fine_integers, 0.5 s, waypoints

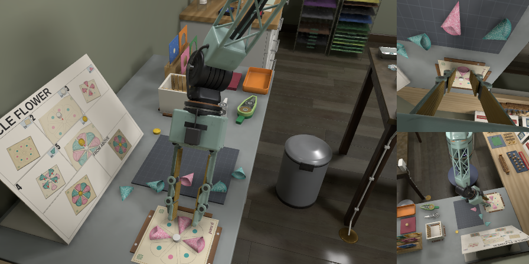R 820 97 33, 0 58 -82, -100 0 0, 46. Camera 656 559 666, 22 -75 -62, -96 -28 1
82019,9705,3298,-18683,18727,5946,4589

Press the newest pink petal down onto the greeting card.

83036,10048,4773,-18688,18734,5943,4594
